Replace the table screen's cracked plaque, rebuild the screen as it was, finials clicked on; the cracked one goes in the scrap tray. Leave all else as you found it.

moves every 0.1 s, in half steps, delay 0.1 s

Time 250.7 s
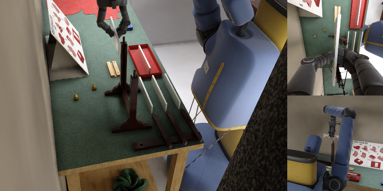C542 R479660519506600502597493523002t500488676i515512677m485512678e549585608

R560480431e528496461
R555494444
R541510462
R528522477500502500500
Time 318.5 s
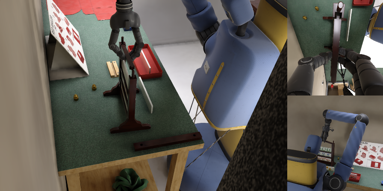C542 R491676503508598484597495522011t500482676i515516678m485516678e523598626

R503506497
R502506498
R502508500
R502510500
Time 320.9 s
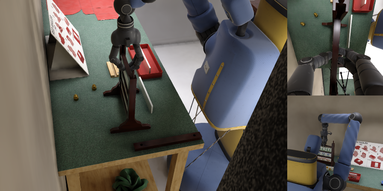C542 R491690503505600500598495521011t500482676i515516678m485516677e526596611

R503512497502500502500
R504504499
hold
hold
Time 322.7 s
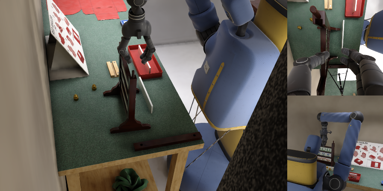C542 R502684511504600502597495522033t500471676i515527678m485527678e532592620

R548580547
R534592539501498496500
R521602528501496496500e438546526
R511602520500496498500e442544515
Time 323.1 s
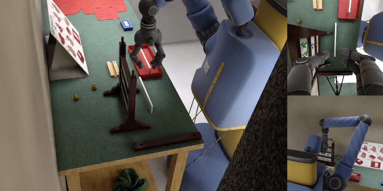C542 R513701522505600502597494524033t500471676i515527678m485527678e521600633

R505596513e444544507
R500586508500498498500e451542499
R499570504500498498500e460534495
R500552500
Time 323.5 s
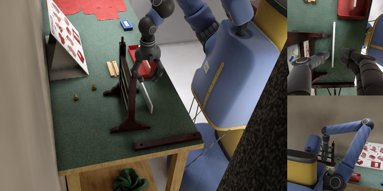C542 R514723526506600502596493526033t500471676i515527678m485527678e510609634

R502534500
R502520500
R502508500
hold
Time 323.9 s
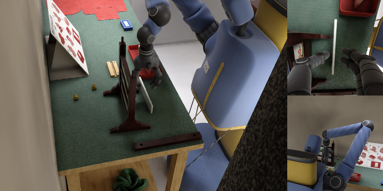C542 R514732526507600502596493527033t500471676i515527678m485527678e505613632

hold
R502508500t500503500i500496500m500496500
R500520500t500504500i500495500
R500534500t500504500i500495500m500496500
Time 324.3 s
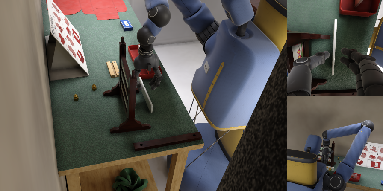C542 R514733526507600502596493527032t500472676i515527678m485527678e504613632

R500542502t500504500i500495500m500496500
R502534500t500504500i500495500m500496500e487514489
R504518499t500504500i500495500m500496500e494508491
R504506499t500504500i500495500m500496500e495506497
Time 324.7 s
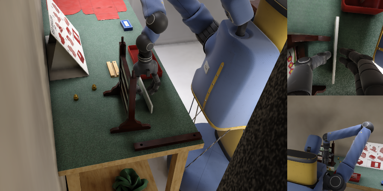C542 R513741526507600502596493527022t500477676i515521678m485522678e501617630

Rt500504500i500495500m500496500
R500500500500498500500t500504500i500495500m500496500
Rt500504500i500495500m500496500
Rt500504500i500495500m500496500
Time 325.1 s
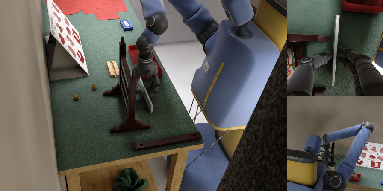C542 R513742526507600502596493527012t500482676i515515678m485517678e500617630

Rt500504500i500495500m500496500
Rt500499500i500499499m500496500
Ri500500499m500495500
Rm500495500
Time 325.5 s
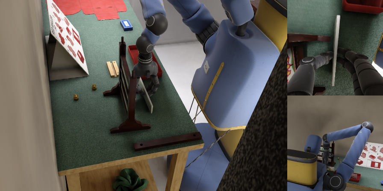C542 R513742526507600502596493528006t500484677i515512679m485513678e500617630

Rt500501500i500499500m500500499
Rt500512496i500492497m500494497
Rt500521491i500485494m500487494
R502496500t500526487i500480491m500481491
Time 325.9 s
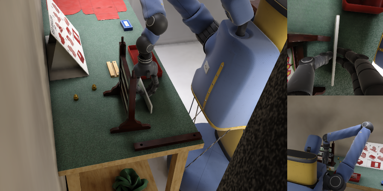C542 R513742526507600502596493528005t500484676i515511678m485511678e500617630

R504488499
R503476497i500480491m500481491
R503456493
R504434489500502500500
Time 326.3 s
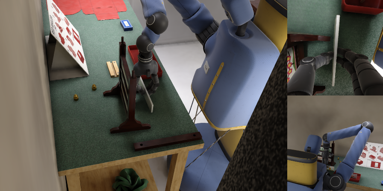C542 R514740526507600502596493528002t500486676i515510677m485510677e501616630

R504416483e540464505
R503406479e547458499
R502398475502502502500e548458495
R500398475e547460491
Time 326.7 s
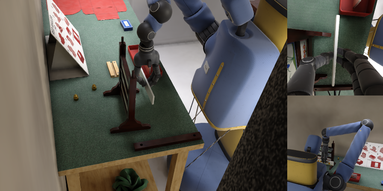C542 R514723523507600502596493527002t500486676i515510677m485510677e509609632

R496400474500502500500e549462489
R494400473e552462484
R491400471500502500500e554460477
R489400470e557460471
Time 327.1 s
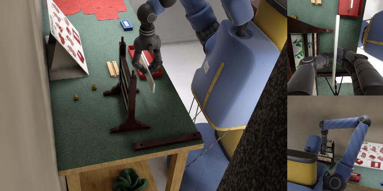C542 R512701518507600502597493525002t500486676i515510677m485510677e521600629

R483402469500502500500e561462463
R479404470
R472406469500502502500
R466410469
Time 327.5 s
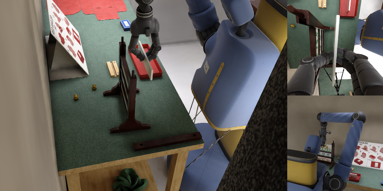C542 R508680512508600501597492524002t500486676i515510677m485510677e534591622

R462422470500502502500
R457434473
R456454477
R459472481
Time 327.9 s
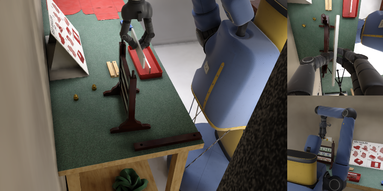C542 R499662506507600501597493523002t500486676i515510677m485510677e549585607

R471492488
R482510494
R491524498500502500500
R500530498
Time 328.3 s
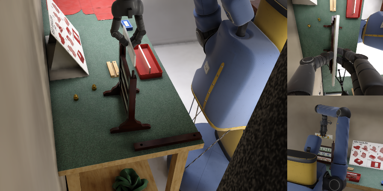C542 R492660503507600502597493523002t500486676i515510677m485510677e552585598

R504526499500500502500
R504516499
R503504497
R503500497
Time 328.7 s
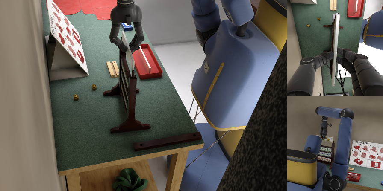C542 R491666503507600502597493522002t500486676i515510677m485510677e545587602

hold
hold
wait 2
R502502500
R502506500502500498500
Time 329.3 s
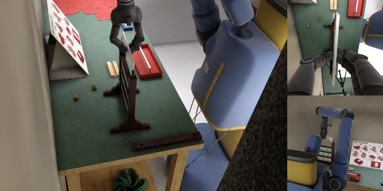C542 R491667503506600502597493522002t500486676i515510677m485510677e545588602

R502508500
R502508500502502498500
R502506502
R502506500
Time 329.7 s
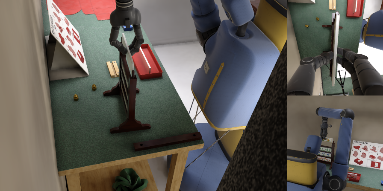C542 R491669503508600503597491521002t500486676i515510677m485510677e543588602

R502506498
R502506498
R504506499
R504506499
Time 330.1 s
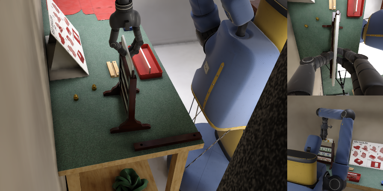C542 R491671503508600503597491521002t500486676i515510677m485510677e541589602

R502506500
R502506500
R504506499
R503508497i500480490m500481491
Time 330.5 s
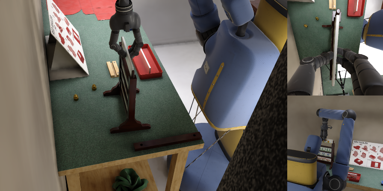C542 R491673503508600503597491521002t500486676i515510677m485510677e539590604

R502508498
R502506498
R503506497
R504506499
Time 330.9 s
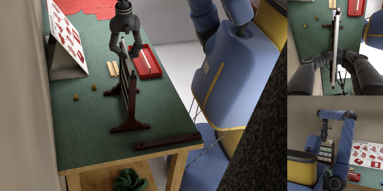C542 R491675503509600502597491521002t500486676i515510677m485510677e537591605

hold
hold
R503498497
R503506497e498500498
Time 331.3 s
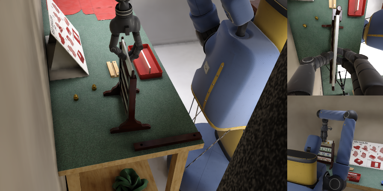C542 R491676503508600502597491521002t500486676i515510677m485510677e536591605

R502516500
R502522500
R502524498
R502518498
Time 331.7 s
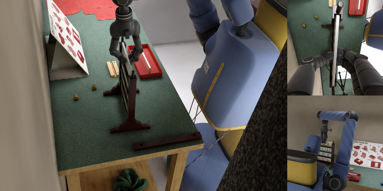C542 R491681503508600503597491521002t500486676i515510677m485510677e534592606

R502510500
hold
R503498497
hold
hold
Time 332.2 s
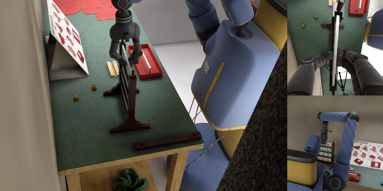C542 R491683503508600502597491521002t500486676i515510677m485510677e531594607

Rt500519491i500485493m500486494
Rt500511497i500493498m500494499
Rt500480508i500524507m500519505
R502500500t500445508i500558507m500549508
Rt500425500i500571501m500576500
Rt500449497i500557495
R503498497t500471493i500532493
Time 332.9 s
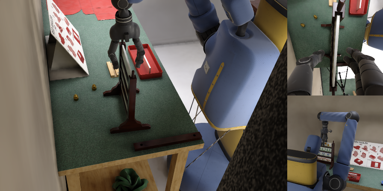C542 R491683503508600502597491521065t500454685i515544686m485539685e531594607

Rt500487495i500515495m500514495
Rt500490496
R502496500t500500498i500499499m500499499
R504488499t500511499i500489499m500489499
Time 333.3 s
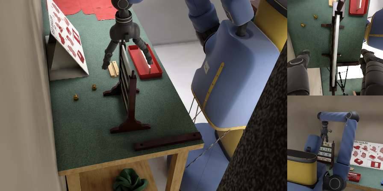C542 R491683503508600502597491521152t500409677i515589679m485589679e531594607

R504476499
R503462497t500511499i500490499m500490499
R503452497t500508500i500489500m500489500
R509452494500504502500t500507500i500488500m500488500
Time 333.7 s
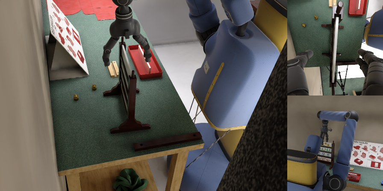C542 R491680503508600502597491521136t500420677i515579678m485579678e535592606

R520458489500508502500t500506500i500488500m500488500
R540466477502516502500t500506500i500488500m500488500e542484476
R559474462502522500500t500506500i500488500m500488500e537486475
R574490448502528502500t500507500i500488500m500488500e510498479
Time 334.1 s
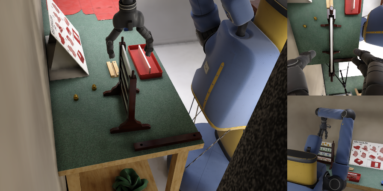C542 R495670501508600502599492514112t500429677i515564678m485564678e543588602

R577508443500534502500t500508500i500488500m500488500e492506483
R571524445500536502500t500509500i500488497m500488497e476514485
R566534448500536502500t500510500i500488492m500488492
R559544452500536502500t500510500i500488487m500487486
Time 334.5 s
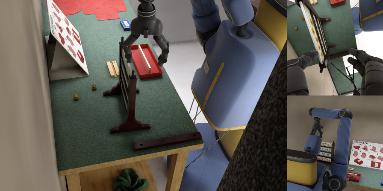C542 R511671489506600502599494490088t500438677i515549678m485549677e544588598

R551550455500534500500t500510500i500488485m500488485
R545552457500534500500t500510497i500496493m500496493e460526478
R540556460500536502500t500512490i500497494m500497495e472522476
R539558464500536502500t500512485i500499498e459530473
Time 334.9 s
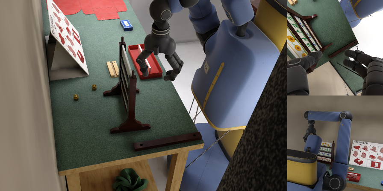C542 R522682479505600501593495463061t500450676i515534662m485534662e534594592

R531562466498536502500t500511485e448540471
R527564467498536502500t500509496i500496498m500496498e449542467
R528568469500536502500t500497503i500499500m500500499e452544462
R524568470500534502500t500499499m500501500e454544461
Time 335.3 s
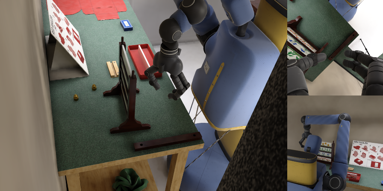C542 R529696471503600500579498439045t500465661i515533660m485532660e526602585

R522572470500534502500t500501498i500498499m500498499e456548459
R520576471500536502500t500510495i500493497m500493498e458550458
R518578471498536502500t500501498i500501500m500500501e462550458
R517584474498536502500t500499498m500503501e461554456
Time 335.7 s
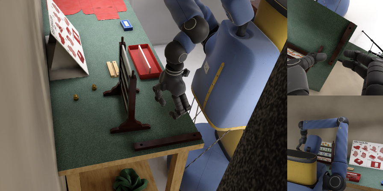C542 R534712465502600501560499420041t500466661i515530659m485530659e517611575

R515590476500534502500m500505502e461558456
R512586481500530502500e466556459
R507576484500524502500e470550466
R504562491498518500500e474542475
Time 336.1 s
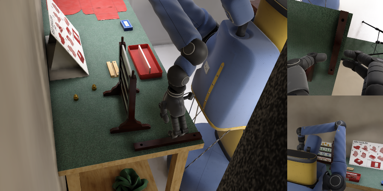C542 R536730460501600501540500408044t500466659i515532660m485532660e510623565

R503548495498512500500
R502532500
R502518500500502500500
R502506500
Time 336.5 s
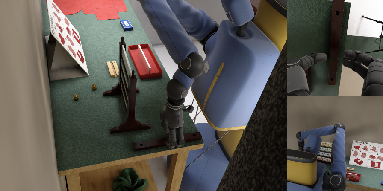C542 R537744458500600500528500404045t500466659i515533660m485533660e505630561

hold
hold
hold
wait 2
R502502502
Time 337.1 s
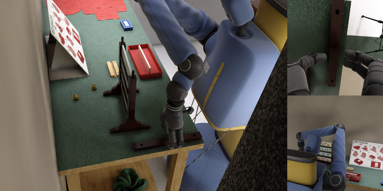C542 R537745458500600500527500404045t500466659i515533660m485533660e505631560

R502508502
R502510502
R502508502
R502508502
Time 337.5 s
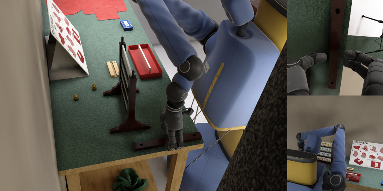C542 R537746458500600500527500404045t500466659i515533660m485533660e504632560

R500508502
R500510500
R502508500
R502508502
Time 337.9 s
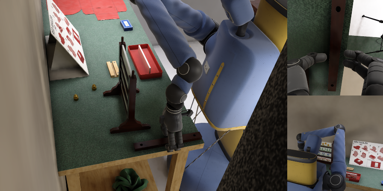C542 R537749458500600500527500404045t500466659i515533660m485533660e503633560

R502508502
R502506500
R502504500
R502504500
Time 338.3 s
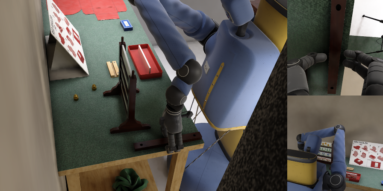C542 R537750458500600500528500404045t500466659i515533660m485533660e503634559

R502504502
R502504502
R500504500
R502498500
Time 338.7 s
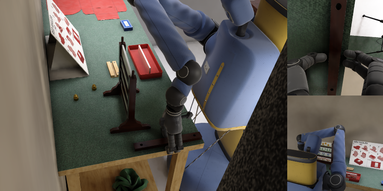C542 R537752458500600500528500404044t500466659i515533660m485533660e502635559

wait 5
R500500500i500498500m500498500
Rt500503500i500495500m500495500
hold
Rt500504500i500495500m500495500
Rt500505500i500495500m500495500
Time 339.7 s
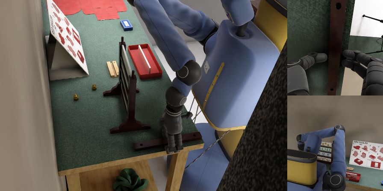C542 R537752458500600500528500404039t500467659i515529660m485530660e502635559

Ri500495500m500495500
Rt500504500i500495500m500495500
Rt500503500i500495500m500495500
Rt500503500i500495500m500495500
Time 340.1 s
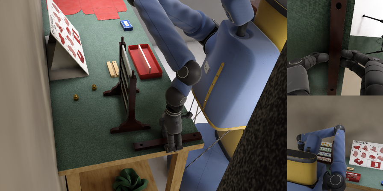C542 R537752458500600500527500404030t500472659i515524660m485525660e502635559

Rt500499500i500499500m500500501
Rt500504497i500497498m500497498
Rt500509495i500493496m500494496
Rt500513493i500490495m500490495
Rm500491496
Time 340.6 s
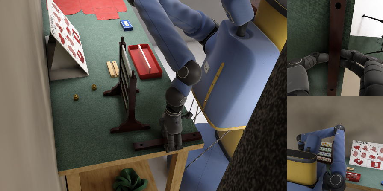C542 R537752458500600500527500404026t500473658i515522660m485521659e502635559

Rt500513495i500489496m500490496
hold
hold
R500498502m500489496
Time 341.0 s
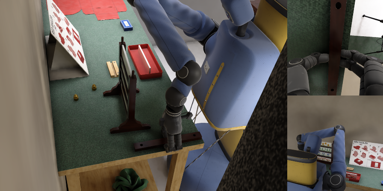C542 R537752458500600500527500404024t500475658i515521659m485521659e502635559

hold
hold
hold
R502488500
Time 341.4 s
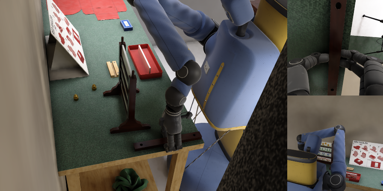C542 R537752458500600500528500404024t500475658i515521660m485521660e502635559

R502476502
R499454504500494500500
R496434509500486500500
R491416516500476500500e525448535
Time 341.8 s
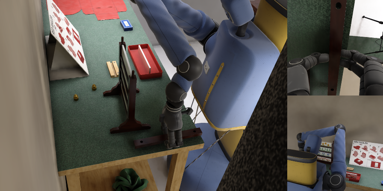C542 R536745459500600500531500405024t500475658i515521660m485521660e503633561

R486406522500470500500e531440544
R483404524500468500500e532442548
R479408525500466500500e533446546
R479414525502464500500e535448543
